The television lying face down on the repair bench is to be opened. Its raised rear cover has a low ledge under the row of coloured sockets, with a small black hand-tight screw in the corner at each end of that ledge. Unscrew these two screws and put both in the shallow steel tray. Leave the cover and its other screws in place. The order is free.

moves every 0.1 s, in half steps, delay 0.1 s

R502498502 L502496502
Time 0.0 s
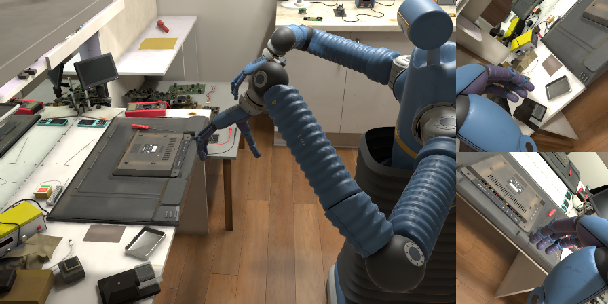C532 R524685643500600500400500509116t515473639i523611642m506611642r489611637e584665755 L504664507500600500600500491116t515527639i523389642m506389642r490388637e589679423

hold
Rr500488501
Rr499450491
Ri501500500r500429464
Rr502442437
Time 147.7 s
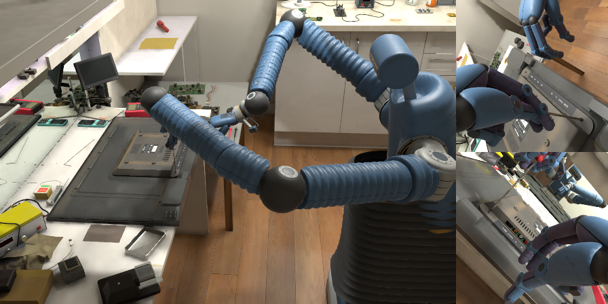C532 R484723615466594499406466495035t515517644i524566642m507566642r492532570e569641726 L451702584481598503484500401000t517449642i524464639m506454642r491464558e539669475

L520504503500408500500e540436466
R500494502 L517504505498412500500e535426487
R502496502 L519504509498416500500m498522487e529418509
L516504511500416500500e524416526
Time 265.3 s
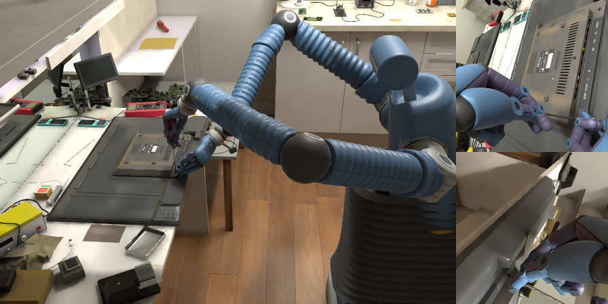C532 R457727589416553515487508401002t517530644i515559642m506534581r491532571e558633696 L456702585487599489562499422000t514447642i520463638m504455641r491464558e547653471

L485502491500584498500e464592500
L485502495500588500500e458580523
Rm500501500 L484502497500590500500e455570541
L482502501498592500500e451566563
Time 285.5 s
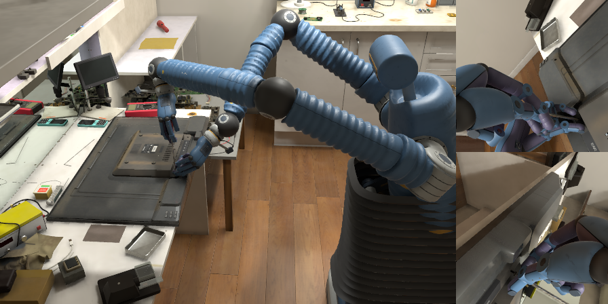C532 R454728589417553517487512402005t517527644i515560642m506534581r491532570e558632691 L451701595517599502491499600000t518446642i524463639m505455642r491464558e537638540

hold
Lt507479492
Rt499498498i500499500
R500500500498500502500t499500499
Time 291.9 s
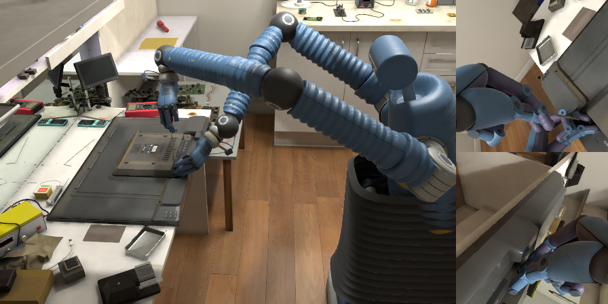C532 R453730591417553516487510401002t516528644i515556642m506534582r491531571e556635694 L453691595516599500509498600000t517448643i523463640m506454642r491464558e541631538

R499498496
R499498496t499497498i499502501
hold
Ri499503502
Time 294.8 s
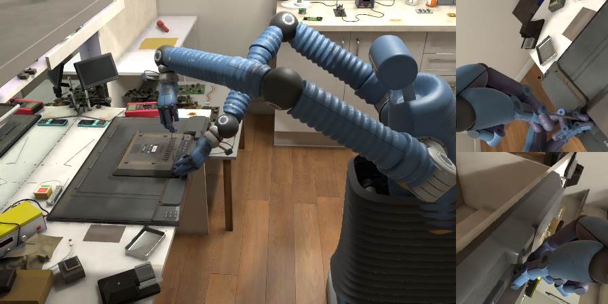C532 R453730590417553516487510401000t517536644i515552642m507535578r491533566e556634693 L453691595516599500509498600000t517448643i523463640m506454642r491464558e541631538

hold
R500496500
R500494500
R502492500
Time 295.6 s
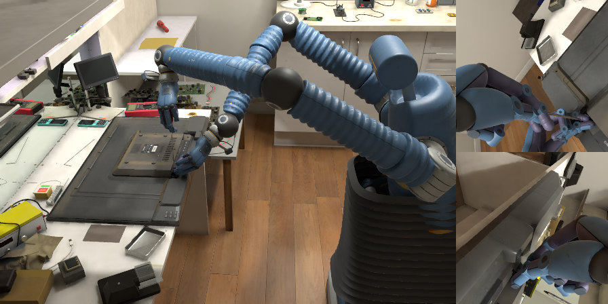C532 R453729590417553516487510401000t517536644i515551642m507535578r491533566e557634693 L453691595516599500509498600000t517448643i523463640m506454642r491464558e541631538

Ri500496500
hold
Ri500495500
Rt498503500i500497499m500500499r500500499
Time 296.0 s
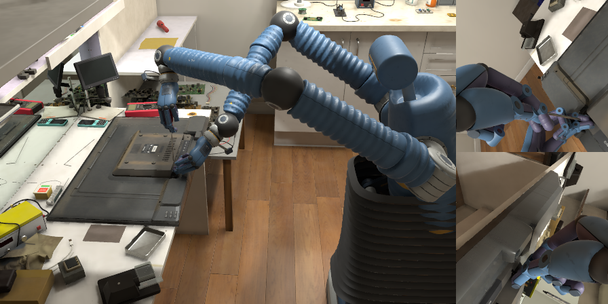C532 R453729590417553516487510401000t517536643i515549643m506535580r491532571e557633693 L453691595516599500509498600000t517448643i523463640m506454642r491464558e541631538

R500496500t498504499i500497498m500500497r500500497
Rm500500496r500500497
Rr500501497 Lt504490496m499519489
Rm500499497
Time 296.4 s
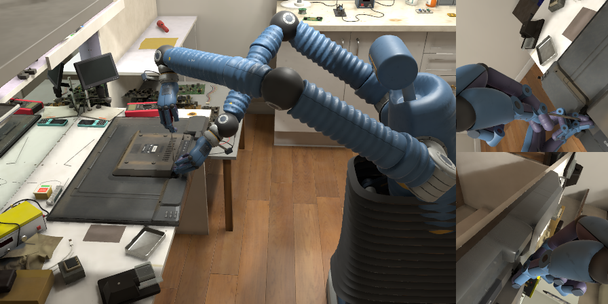C532 R453729590417553516487510401000t516537643i515549642m506536579r491532567e557633693 L453691595516599500509498600000t516448643i523463640m505454642r491464558e541631538

hold
Rm500499497
Lt505487496i496507496
R502494498t499500500i500499500m500499498
R502490498t499494500i500504500m500499500r500499502
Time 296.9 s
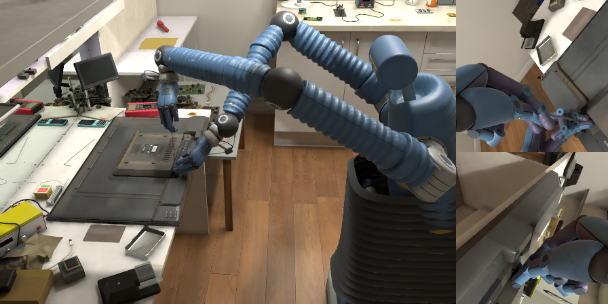C532 R453729590417553516487510401000t516537643i515549642m506535578r491533566e557633693 L453691595516599500509498600000t516450642i523462640m505455642r491464558e541631538

R507488497t499488501i500509500m499499502r500499504
R513488496t498488500i500509500
R517488497t498491500
R519490497
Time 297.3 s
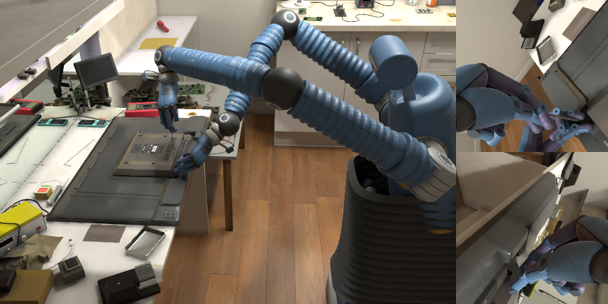C532 R455727589417553516487510401003t516528644i515558642m505534580r491532570e558632693 L453691595516599500509498600000t516450642i523462640m505455642r491464558e541631538

R514494498t499496500
hold
hold
L509508495500536500500
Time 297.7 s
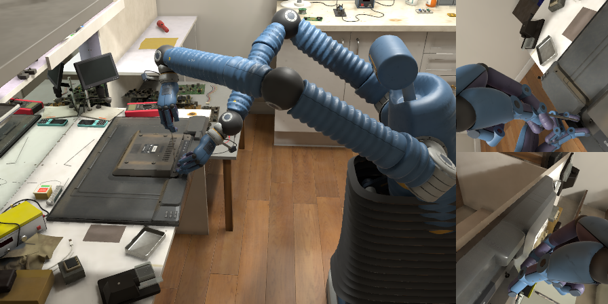C532 R457727589417553516487510401005t516526644i515559642m505534580r491532570e558631693 L453691595516599500509498600000t516450642i523462640m505455642r491464558e541631538

L517518493500572500500e511482445
L520522487500588502500t505485496i496508496e514478425
L520522487500588502500t505481495i496509495m500519489e513486421
R502498498 L517524485500588500500t505478493i495511494m500521488e511498411
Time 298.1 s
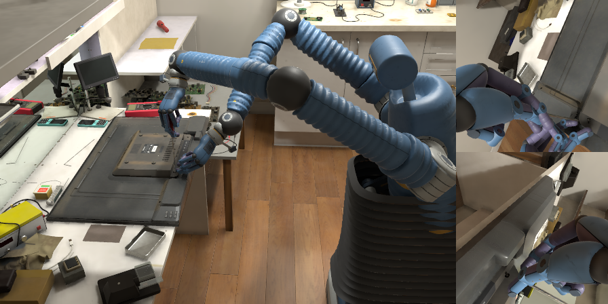C532 R457726589416552516487510401005t516526644i515559642m505534580r491532570e559631693 L456696593513599491561499579000t516448642i523462640m505455642r491464558e545625523

L515526484500582500500t505477492m499522487e507510410
L508514489502552500500m499522487e502512440
L505500495502520500500
hold
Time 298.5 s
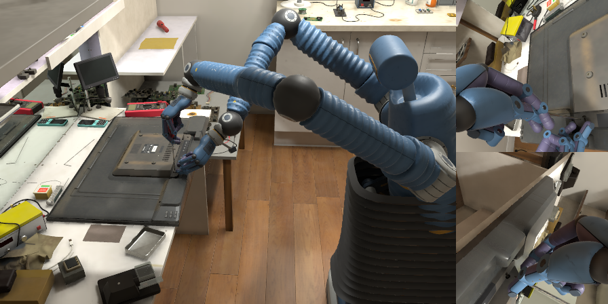C532 R457727589417553516487510401005t516526644i515559642m505534580r491532570e558631693 L457700590509599487587499549000t517448643i524463640m506455642r491464558e547625510

R502496502 L504496503
hold
L502496500
R502496500
L502500500t503478493
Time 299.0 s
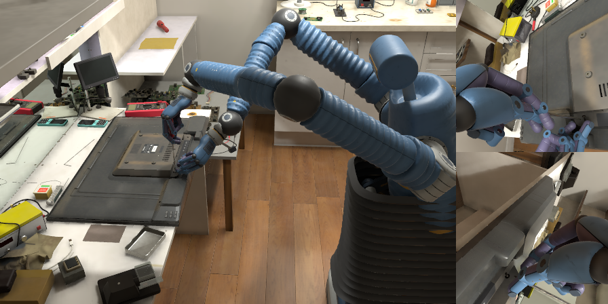C532 R456727589417553516487510401005t516526644i515559642m505534580r491532570e558631693 L457700590509599487587499549000t517448643i524463640m506455642r491464558e548625510

L502504500
L502506500
L502504500
Lt502481493
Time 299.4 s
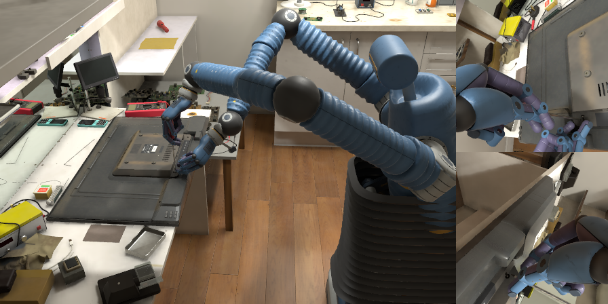C532 R456727589417553516487510401005t516526644i515559642m505534580r491532570e558631693 L457701590509599487587499550000t518446643i524463640m506455642r491464558e547626510

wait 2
L502498500
L500500498
Rm499501500 L500500498t502479492
L500500500
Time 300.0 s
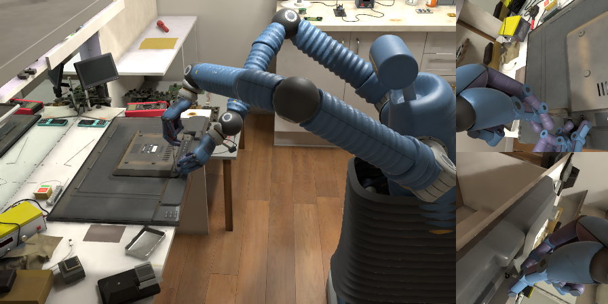C532 R456727589417553516487510401005t516526644i515559642m505534580r491532570e558631693 L457702590509599487587499550000t517447643i524463640m506455642r491464558e547626510

hold
Ri501500500 L502498502
hold
L502496502
L499496504
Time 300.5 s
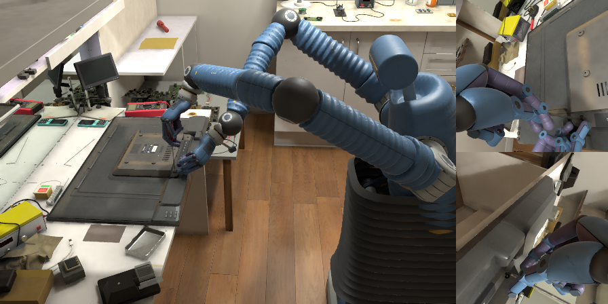C532 R456727589417553516487510401006t516525644i516559642m505534581r491532570e558631693 L457703590509599487587499550000t517448643i524463639m506455642r491464558e547627510

hold
hold
L502496502
L501496504
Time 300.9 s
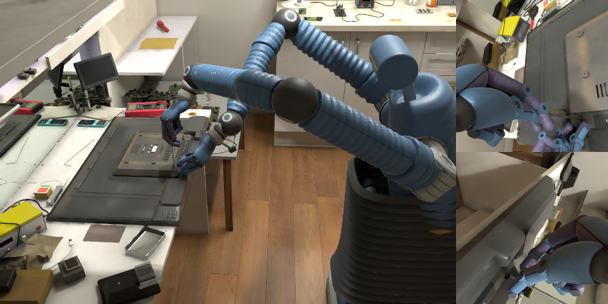C532 R456727589417553516487510401006t516525644i517559642m504534581r491532570e558631693 L456703591509599487587499550000t517448643i524463639m506455642r491464558e546627510

L501496504
Rm501500500
L502496502
Ri499500500 L504496503
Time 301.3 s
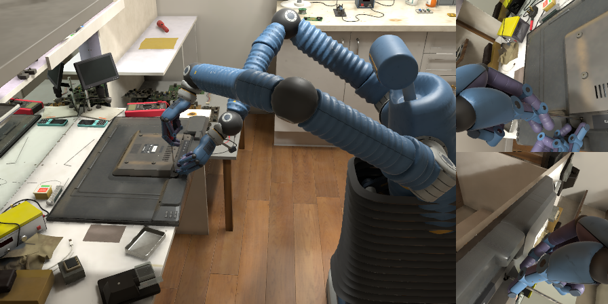C532 R456727589417553516487510401006t516525644i517559642m505534581r491532570e558631693 L456703591509599487587499550000t517448643i524463639m506455642r491464558e546627511

Rm499500500 L504496503t501478492
Ri499500500
hold
Rm500501500
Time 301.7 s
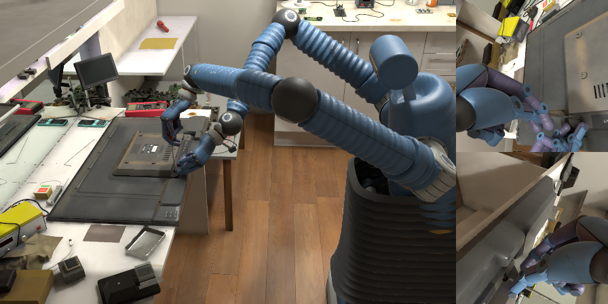C532 R456727589417553516487510401007t516525644i516559642m505534581r491532570e558631693 L456703592509599487587499550000t517448642i524463639m506455642r491464558e546627511

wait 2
L502496502
L504496503
hold
L504496503
L504496503
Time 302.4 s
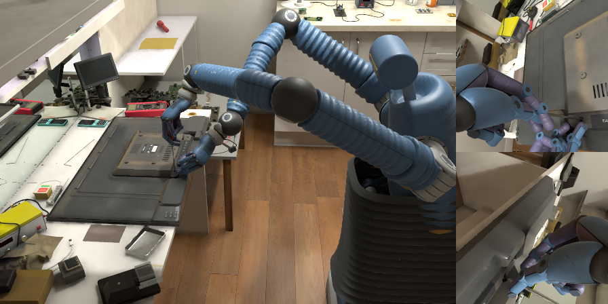C532 R456727589417553516487510401007t516525644i516559642m505534581r491532570e558631693 L457703592509599487587499550000t517448642i524463639m506455642r491464558e546627511

hold
L504496501
L504496501
L504496501
L504496501
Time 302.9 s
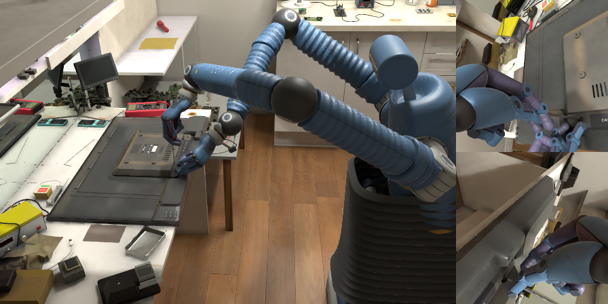C532 R456727589417553516487510401007t516525644i516559642m505534581r491532570e558631693 L457703592509599487587499550000t517448642i524463639m506455642r491464558e546627511

hold
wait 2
R506496501 L500496498
R510496502
R512496502 L498496498
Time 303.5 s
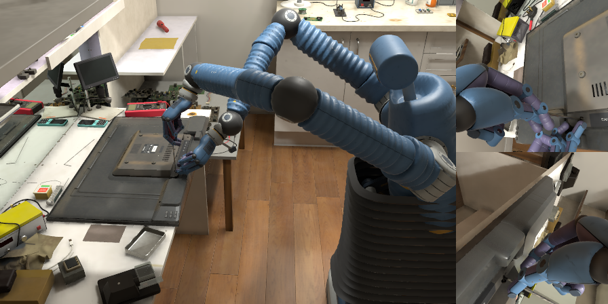C532 R457727589417553516487510401007t516525644i516559642m505534581r491532570e558631694 L457703592509599487587499550000t517448642i524463639m506455642r491464558e546627511

R512496502 L498494500
R512494502 L496496499t500478492m499521487
R512494502i500499500m499500500 L498496502
R512496502
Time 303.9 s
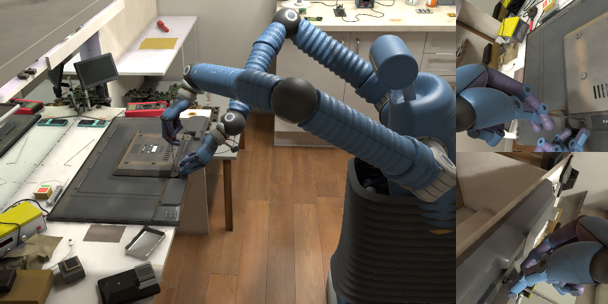C532 R459726589416553516487510401007t516525644i516559642m505534581r491532570e559631695 L456703592509599487587499550000t517449642i524463639m505455642r491464558e546627511

R512496502 L504496503
L504496503
L503496505
Ri501500500
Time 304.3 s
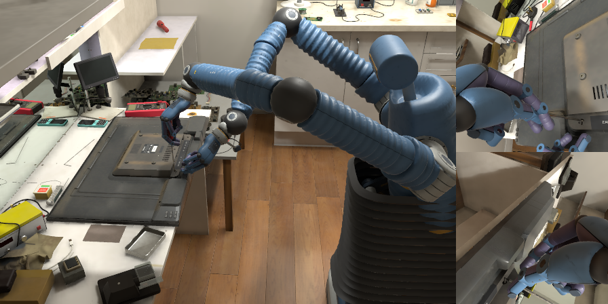C532 R461726590416553516487510401007t516525644i516559643m504534581r491532570e560631696 L456702592509599487587499550000t516449642i524463639m505455641r491464558e546627512

L503496505
hold
Ri499500500 L504494503
L504496503
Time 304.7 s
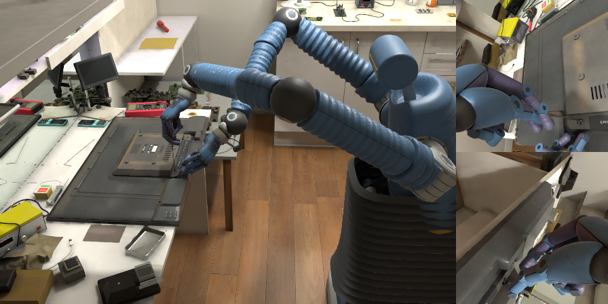C532 R461726589417553516487510401007t516525644i517559643m504534581r491532570e559631696 L456703593509599487587499550000t516449642i524463639m505455641r491464558e546627512

L504496503
Ri501500500
Ri501500500
Ri499500500
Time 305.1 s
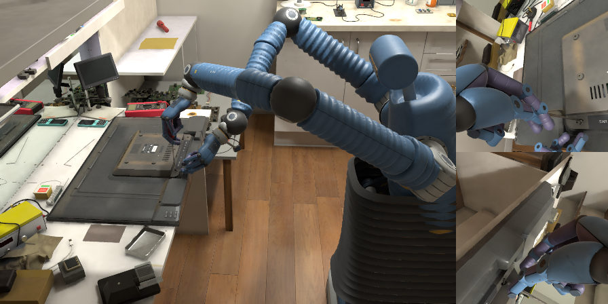C532 R461726589417553516487510401007t516525644i517559643m504534581r491532570e559631696 L456703593509599487587499550000t516449642i524463639m505455641r491464558e546627512

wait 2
L504496503
hold
L505496505
Ri500499500
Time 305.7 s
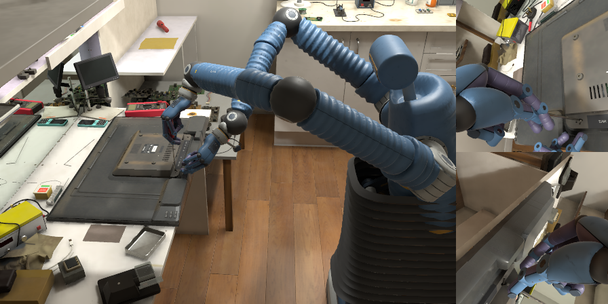C532 R461726589417553516487510401007t515525644i517560643m504534581r491532570e559631696 L457702594509599487587499550000t516449642i524463639m505455641r491464558e546627513

L503496505e496504512
L504496503
L506496503t499477492m499520488
L506498503
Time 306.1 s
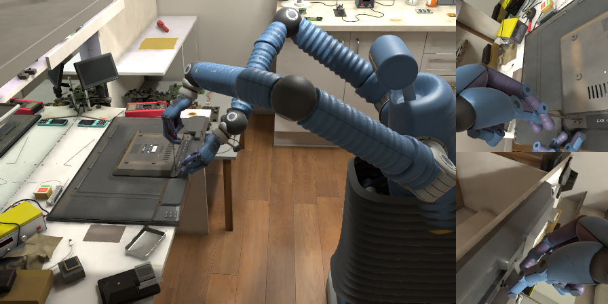C532 R461726589417553516487510401007t515525644i517559643m504534580r491532570e560631696 L457702595509599487587499550000t516449642i524463639m505455641r491464558e546627513

hold
L504496503
hold
L502494498
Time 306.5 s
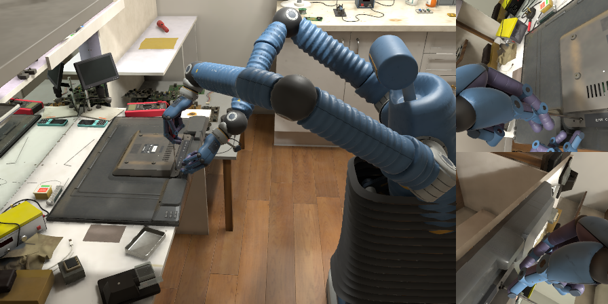C532 R461726589417553516487510401007t515525644i517559643m504534580r491532570e560631696 L457702595509599487587499550000t517449642i524463640m506454642r491464558e546627514

L504490499
L506488499
L508490501
L510492502
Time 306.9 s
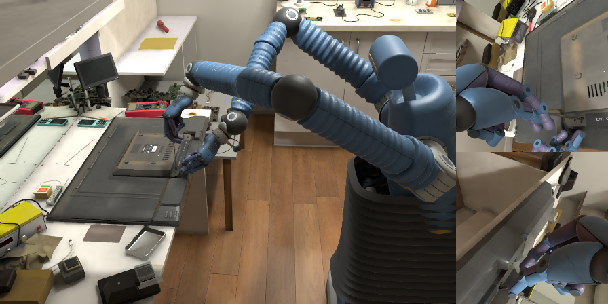C532 R461726589417553516487510401007t515525644i517559643m504534580r491532570e560631696 L458701595509599487587499550000t517448642i524463640m506454642r491464558e546626513

L510496504
L509496506
L507498505
L504498503
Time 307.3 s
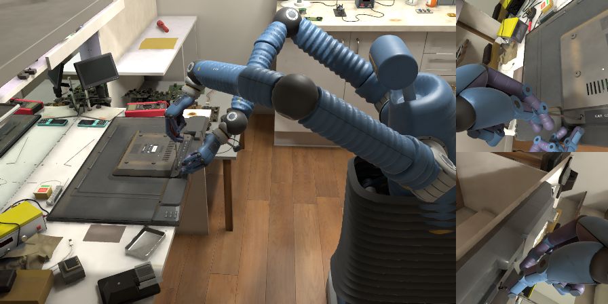C532 R461726589417553516487510401007t515525644i517559643m504534580r491532570e559631696 L460701596509599487587499549000t517448642i524463640m506454642r491464558e547626513

hold
L502498500
hold
hold
hold
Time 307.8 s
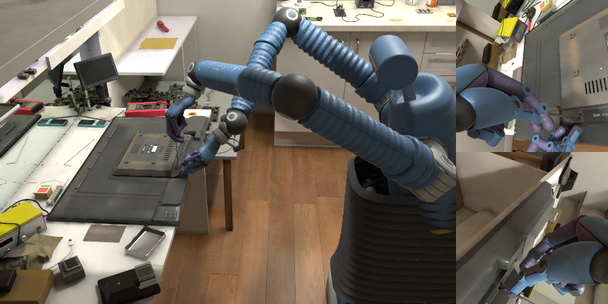C532 R461726589417553516487510401007t515525644i517559643m504534580r491532570e559631696 L460702596509599487587499550000t517448642i524463640m506454642r491464558e546626513

L500496500
L500498500
L500500502
L500500500
hold
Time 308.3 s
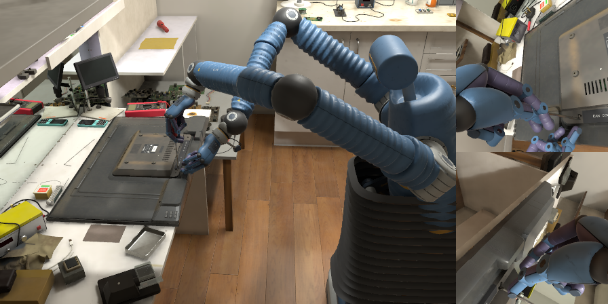C532 R461726589417553516487510401007t515525644i517559643m504534580r491532570e559631696 L459702596509599487587499550000t517448642i524463640m506454642r491464558e546626514

L502498498
L502498498
hold
L501496496
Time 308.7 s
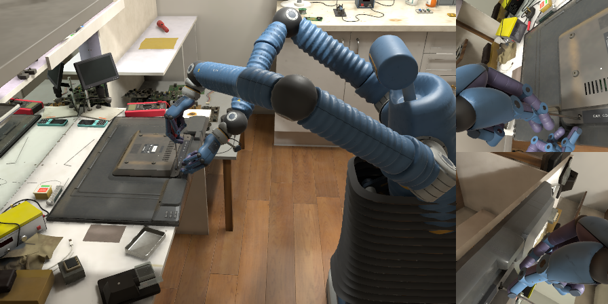C532 R461726589417553516487510401007t515525644i517559643m504534580r491532570e560631696 L459703596509599487587499550000t517448642i524463640m506454642r491464558e546627513

L501496496
L501496496
L500496498
L498496498m498521489
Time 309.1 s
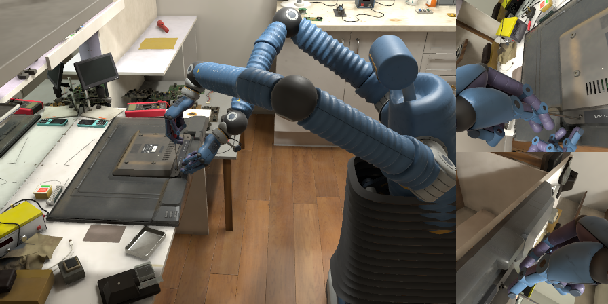C532 R461726589417553516487510401007t515525644i517559643m504534580r491532570e560631696 L459703595509599487587499550000t517448642i524463640m506454642r491464558e546627513

L498496498
hold
L500496498
L500496498
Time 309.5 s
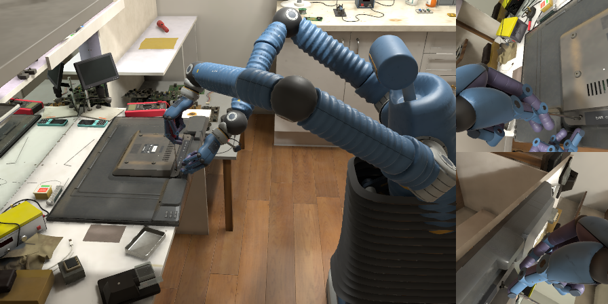C532 R461726589417553516487510401007t515525644i517559643m504534580r491532570e560631696 L458703594509599487587499550000t517448642i524463640m506454642r491464558e546627513

L500496498
hold
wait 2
R502496502 L502496502
R503496505 L503494505
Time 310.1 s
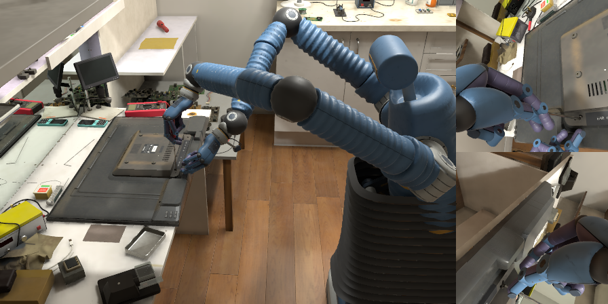C532 R461726589417553516487510401007t515525644i517559643m504534580r491532570e560631696 L458703594509599487587499550000t517448642i524463640m506454642r491464558e546627513

R503496507 L503492505
R503496507 L502488502e498502510
R503496507 L500490498
R505498507 L499492496
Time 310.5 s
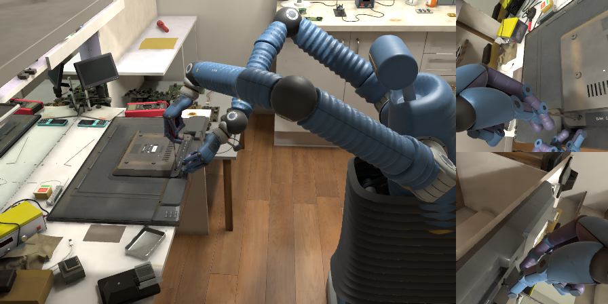C532 R461726591417553516487510401007t515525644i517559643m504534580r491532570e560631697 L458702595509599487587499550000t517448642i524463640m506454642r491464558e546626513

R503496507m501500500 L497494493
R503496507 L499498494
R503496507 L501502494
R503496507 L500502498
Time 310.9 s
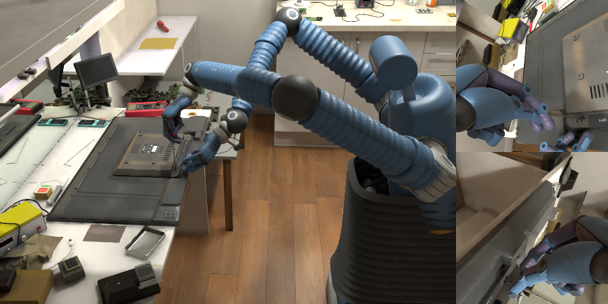C532 R461726592417553516487510401007t516525644i517559643m505534580r491532570e560631698 L457702594509599487587499550000t517448642i524463640m506454642r491464558e546627513

R503496507 L502500500
R503496507i499500499 L504500503
R503496507 L506498503
R503496507i499500500 L505498505
